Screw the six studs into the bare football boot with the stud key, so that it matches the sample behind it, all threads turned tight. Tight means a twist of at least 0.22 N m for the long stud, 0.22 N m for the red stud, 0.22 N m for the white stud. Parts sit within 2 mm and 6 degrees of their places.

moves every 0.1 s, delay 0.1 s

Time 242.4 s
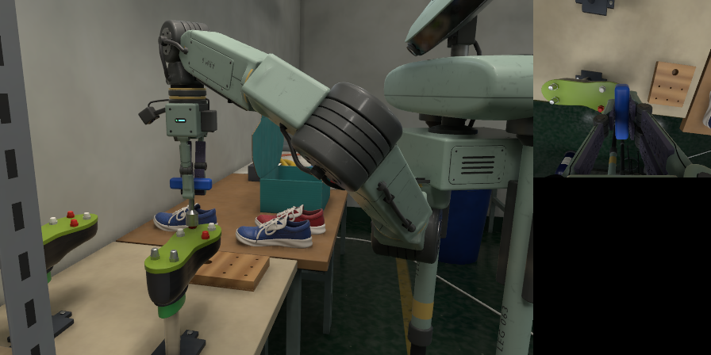C511 R465540428500600500502500600017e521511365

R500500500500446500500e501500500
R500499500500446500500e502498500
R500499500500445500500e500500500
R500500500500444500500e499501499
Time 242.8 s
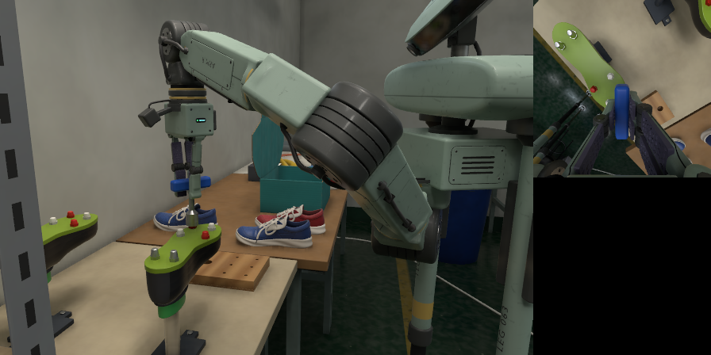C511 R465540428500600500430500571017e522510365

R500500500500445500500e504496500
R500500500500446500500e507493501
R500500500501450500500e507492502
R500503500501467500500
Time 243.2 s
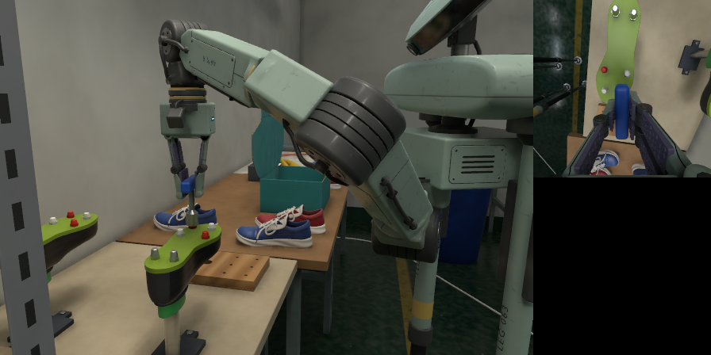C511 R465540428500600500400500498017e523509365

R501505500500487500500
hold
R500501500
hold
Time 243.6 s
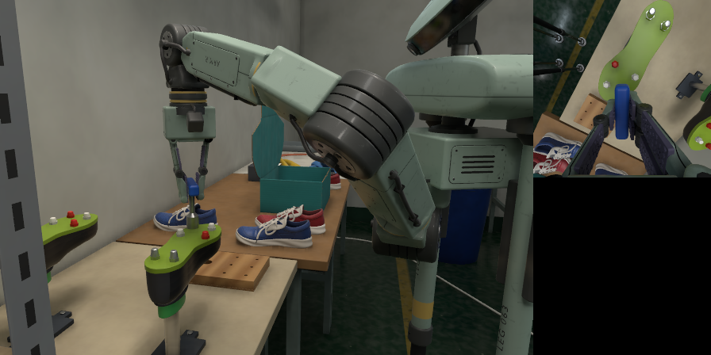C511 R466541428500600500405500469017e525507365

hold
R500500500500522500500e489514496
R500500500500543500500
R500500500500552500500
R500500500500553500500
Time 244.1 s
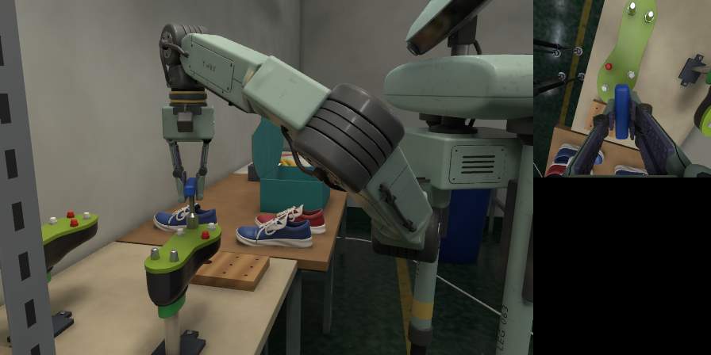C511 R465541428500600500400500499017e521512364

R500500500500553500500e487516499
R500500500500552500500e492509500
R500500500500552500500e497504500
R500500500500553500500e501499500
